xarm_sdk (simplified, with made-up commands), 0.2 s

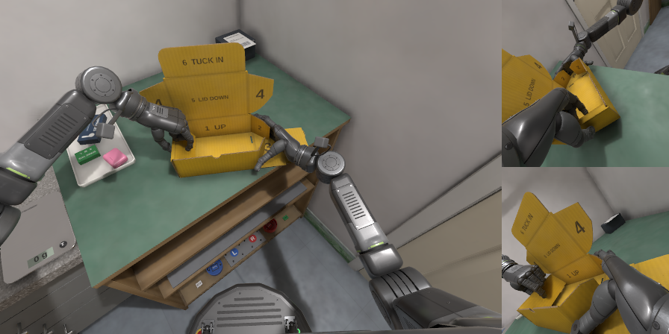R 514 -25 880, -2 98 -17, 99 4 14, 96, tips 15 -36 106, 21 130 107, 4 130 108, -13 131 104, -29 119 90. L 488 164 894, 1 -2 -100, -12 99 -2, 13, tips 15 -28 124, 16 -68 124, 6 -43 71, -10 -40 63, -22 -40 57. Base. Head -2 52. Camera 86 -15 1365, 58 -1 -82, -4 -100 -1
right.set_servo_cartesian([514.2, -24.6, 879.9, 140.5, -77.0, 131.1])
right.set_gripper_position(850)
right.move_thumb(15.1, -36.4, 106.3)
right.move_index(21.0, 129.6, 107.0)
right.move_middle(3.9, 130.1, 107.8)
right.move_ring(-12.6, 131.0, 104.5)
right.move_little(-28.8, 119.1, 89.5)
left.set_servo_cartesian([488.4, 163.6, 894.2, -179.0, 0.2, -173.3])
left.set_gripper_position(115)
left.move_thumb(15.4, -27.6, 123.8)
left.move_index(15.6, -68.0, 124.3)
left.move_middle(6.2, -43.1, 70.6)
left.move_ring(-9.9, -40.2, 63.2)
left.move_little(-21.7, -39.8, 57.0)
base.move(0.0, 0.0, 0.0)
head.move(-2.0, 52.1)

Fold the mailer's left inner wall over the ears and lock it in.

right.set_servo_cartesian([513.7, -22.7, 867.8, 137.0, -80.2, 134.4])
right.move_thumb(13.1, -33.1, 107.9)
right.move_index(21.0, 125.0, 109.9)
right.move_ring(-12.8, 131.1, 104.9)
right.move_little(-29.3, 119.8, 88.8)
left.set_servo_cartesian([488.5, 163.9, 892.6, -187.7, 0.0, -173.8])
left.set_gripper_position(4)
left.move_thumb(15.4, -32.6, 122.8)
left.move_index(16.6, -62.0, 123.3)
left.move_middle(6.1, -43.1, 70.8)
left.move_ring(-9.9, -41.2, 62.2)
left.move_little(-21.5, -39.9, 57.0)
